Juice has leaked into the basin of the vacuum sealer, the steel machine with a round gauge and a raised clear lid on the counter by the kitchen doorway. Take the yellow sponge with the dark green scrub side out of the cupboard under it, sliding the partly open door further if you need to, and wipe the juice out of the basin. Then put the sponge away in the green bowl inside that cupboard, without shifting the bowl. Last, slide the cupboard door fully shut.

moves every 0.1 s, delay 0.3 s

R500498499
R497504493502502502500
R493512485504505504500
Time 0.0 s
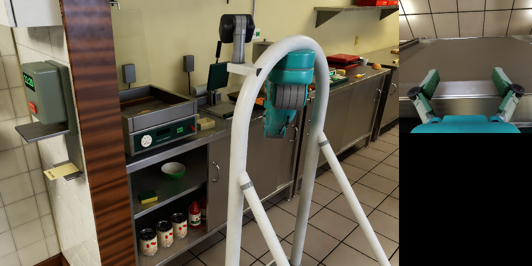C523 R611678715500600500425500434096

R488522475506509506500
R483529468507511509500
R481533464507512512500
R480534463507513513500
R480535462506513514500
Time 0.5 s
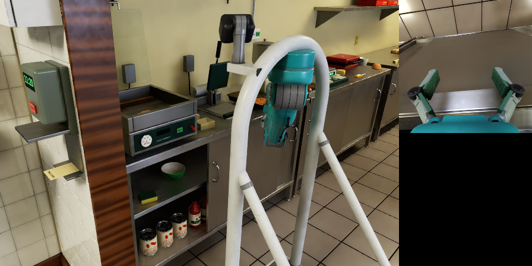C523 R607685707494600507419499442096

R480535462504513515500
R481534462503512516500
R480534462502511517500
R480534462501511517500
R480534462499511517500
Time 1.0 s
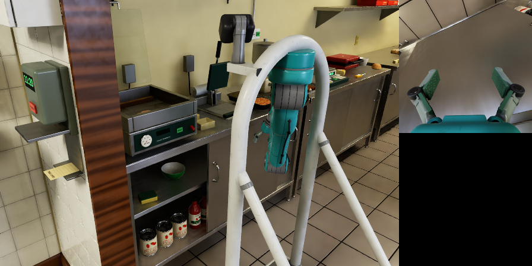C523 R596705687473594522409482462096

R477533462497511518500
R475532463496510518500
R472530464494510518500
R469529465492509518500
R465526467491508517500
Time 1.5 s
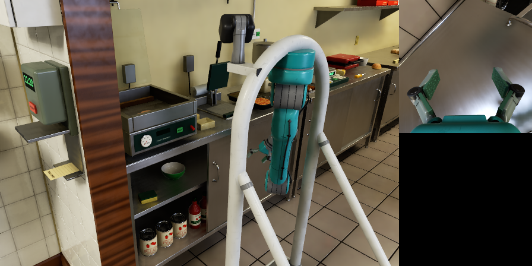C523 R584724667450581529414453482096

R463524468489508516500
R460522469486508515500
R456519472485507514500
R454515475484506512500
R452512477483505511500
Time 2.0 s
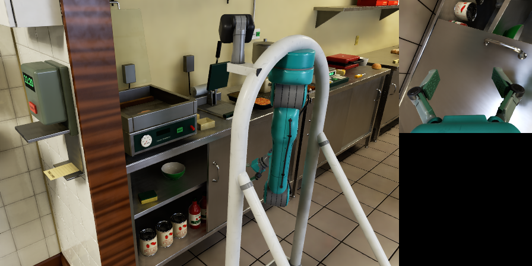C523 R565739649431567526432427507096

R450510480482505509500
R448507483482505507500
R447503485482504505500
R447500488482503504500
R446498491482503502500
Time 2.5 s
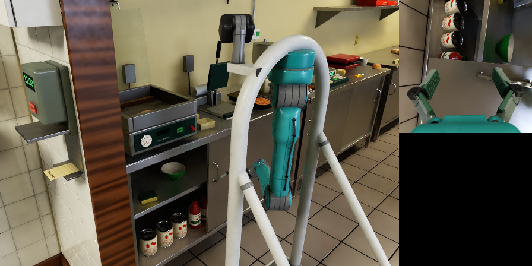C523 R538747637421559515450423538096

R446497492483503500500
R445495494484503499500
R445494495484503498500
R445492496484503498500
R446492496484503497500
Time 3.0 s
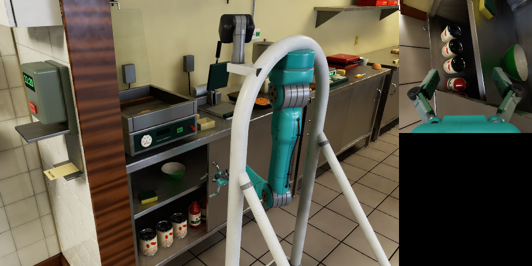C523 R508748632419559501456439566096

R446492496485504496500
R445492496485504496500
R445492496485504495500
R445492497485504495500
R445492497486504494500
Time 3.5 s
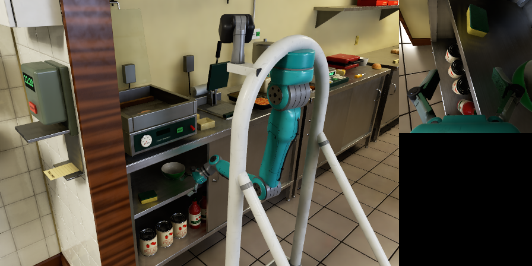C523 R478745629422561489459464584096

R447492497487503494500
R454493497489503495500
R465494497491503495500
R478495498495502497500
R491496500
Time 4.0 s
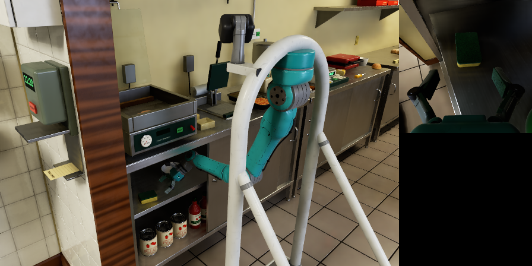C523 R449742627427564477464492593096

R499497501500500500500
hold
hold
R500499499
R499500499
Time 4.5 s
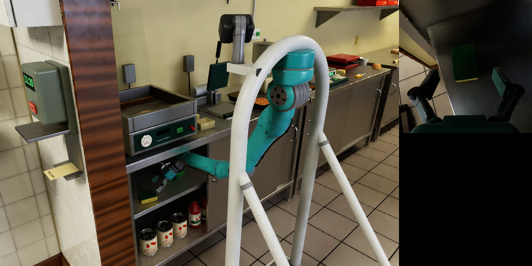C523 R441741627429565474466500594096

R494507497500499499500
R488513494501499499495
R485516493501499499500
R486516493501499499493
R488515495
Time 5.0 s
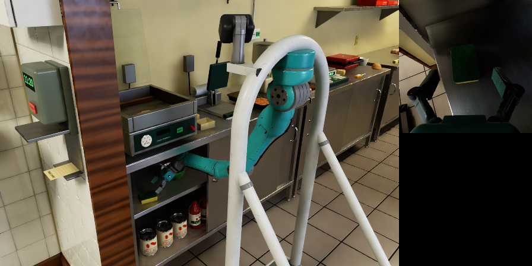C523 R439744626430566473465500594096

R490514495
R491513495
R492510497500500500497
R496505498
hold
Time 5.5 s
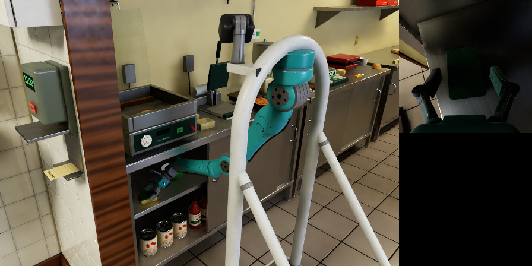C523 R432753623431567473464500593089

hold
R501499500500500500460
R501499500500500500460
R501498499500500500460
R501498499500500500474
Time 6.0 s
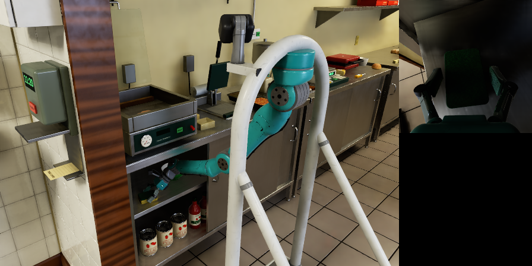C523 R430755623431567473464500593084

R501500499
hold
hold
hold
hold
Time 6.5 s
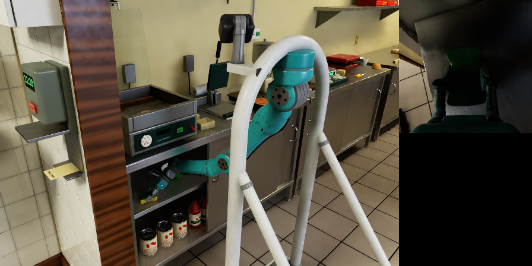C523 R430755623431567473464500593045

hold
R504489495
R509476490
R515468484500500501500
R522468479500501503500
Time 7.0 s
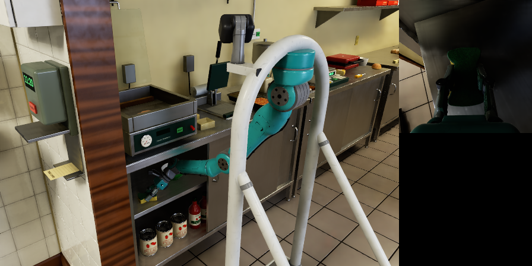C523 R430754623431567473464500593038

R531477472499502506500
R538486467498502508500
R541492465498503509500
R542493465498503509500
R543492466498503509500
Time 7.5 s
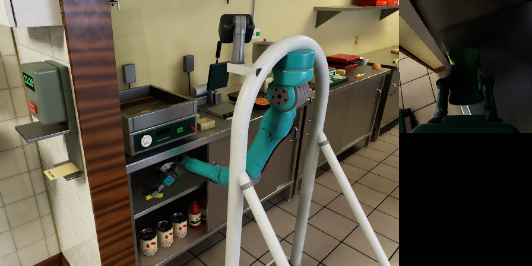C523 R442741611427563475466498594038

R542488467499503509500
R540479469499503509500
R537470473499502508500
R532461480499502507500
R527454486499501505500
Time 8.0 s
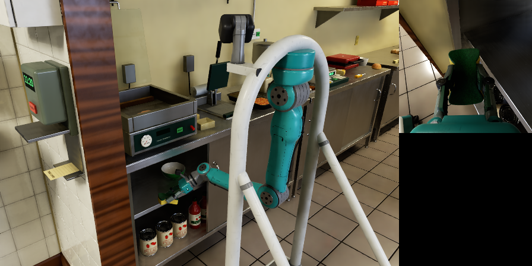C523 R464736593416551478473496596038

R522450491499500504500
R517447495499500503500
R512445500
R509444503499499501500
R507444504
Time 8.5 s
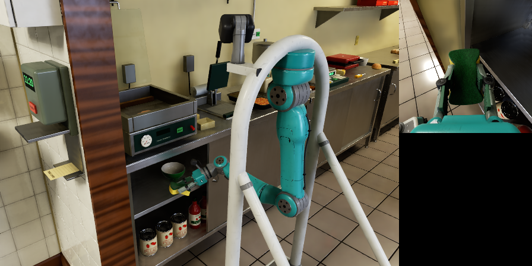C523 R479713584411542480476495597038

R505444506499499500500
R504444507
R504444507500498500500
R504444507499498499500
R504445508
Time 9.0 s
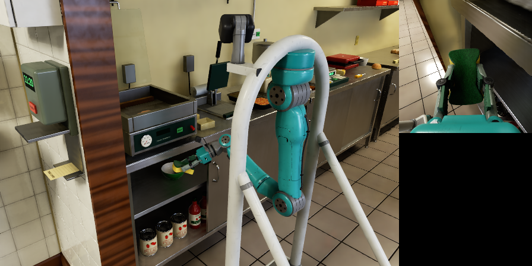C523 R484683587411542479475496597038

R503445508
R503444507500499500500
R504444507500498499500
R504445507
R503445508
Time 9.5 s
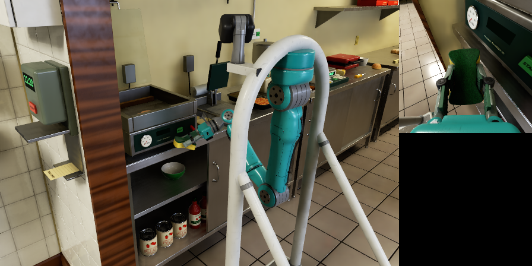C523 R485653591412543478474497596038

R502446510499501499500
R499447515500505499500
R496450519502509499500
R493461523503513499500
R491474525503517499500
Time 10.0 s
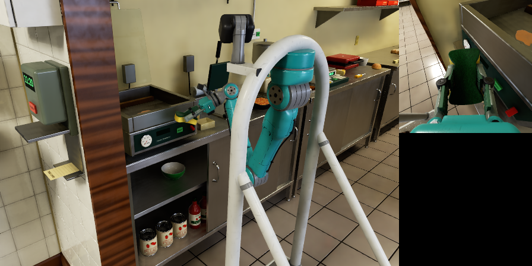C523 R487624596413544478474498597038

R489486525503518499500
R488493524504519499500
R488497524504519499500
R490498522503518498500
R492499518503515498500
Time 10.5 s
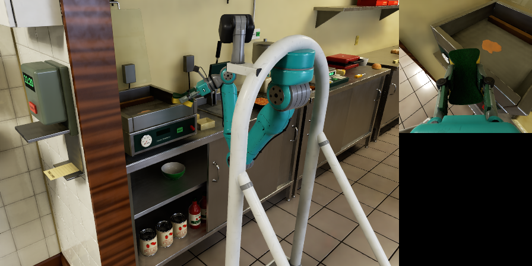C523 R482609610412547505502493600038

R495499513503511499500
R498500507
R500500501501502500500
R500499499500501500500
hold
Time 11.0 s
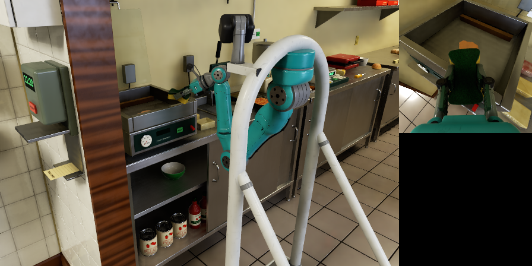C523 R477608620418549529527488595038

hold
hold
hold
R502499499
R502498499
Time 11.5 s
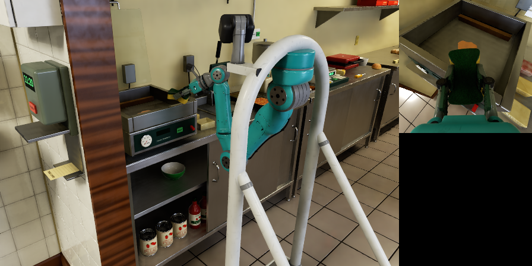C523 R477608620418549530528488595038

hold
hold
hold
R492499508499501498500
R482500517498501496500
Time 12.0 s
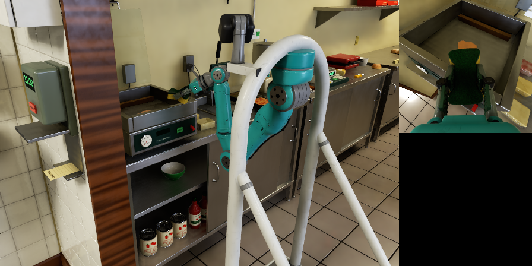C523 R477608620418549530528488595038

R472502525497502494500
R467504530496502493500
R466510531497502494500
R469518530498502495500
R471524528498502496500
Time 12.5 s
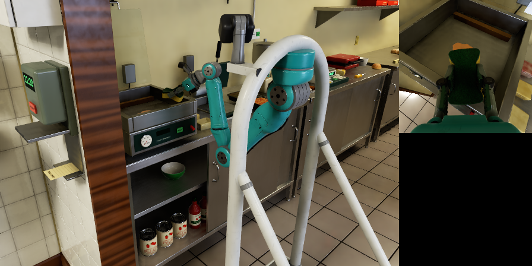C523 R468609629422555530530490595038

R473527526499502498500
R476530522499502498500
R479530517
R484526508
R489522500
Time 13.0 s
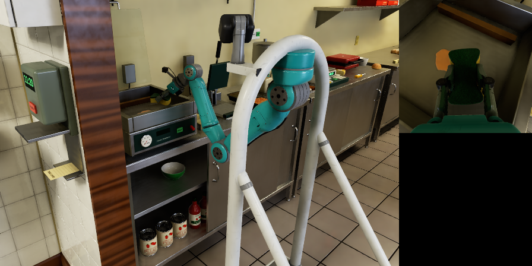C523 R451621645428563529532492595038

R488516492500500500500
R486510487
R483505483
R481503482
R480501481
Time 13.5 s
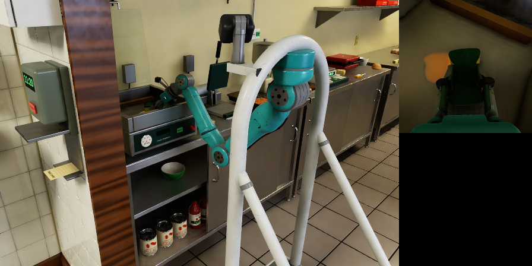C523 R443633646429564529532492594038

R480501481
R480501481
R480500481
R480501481
R483501481
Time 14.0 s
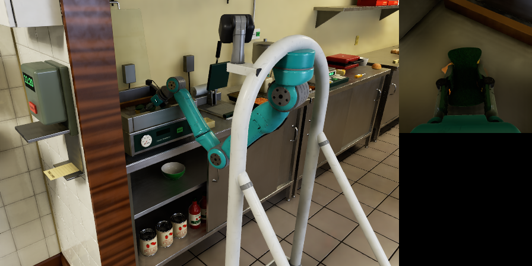C523 R432634637429564530532492594038

R494500484498498501500
R506500489496497501500
R514501500497497501500
R519501511
R521501517
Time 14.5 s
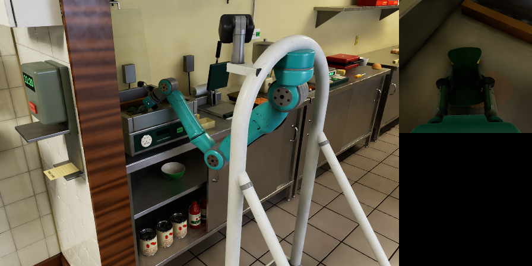C523 R425633629428564527531494595038

R522500518
R522500519
R522501519
R521501518
R521501517
